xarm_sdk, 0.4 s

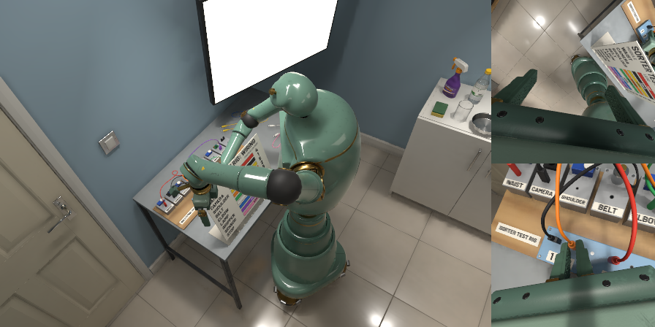R 522 -100 59, 58 -5 -81, -7 -100 1, 10. L 377 288 500, 0 0 -100, 0 -100 0, 110. Base. Camera 142 918 1487, 9 -64 -77, -100 -2 -10
right.set_servo_cartesian([522.5, -99.9, 59.2, 179.5, -35.9, -3.6])
right.set_gripper_position(81)
left.set_servo_cartesian([376.8, 287.6, 499.9, -180.0, 0.1, 0.0])
left.set_gripper_position(850)
base.move(0.0, 0.0, 0.0)

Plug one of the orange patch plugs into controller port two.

right.set_servo_cartesian([522.2, -99.3, 59.0, 179.9, -35.4, -3.9])
right.set_gripper_position(197)
left.set_servo_cartesian([378.5, 287.6, 499.5, -180.0, 0.2, 0.0])
base.move(0.0, 0.1, 0.0)
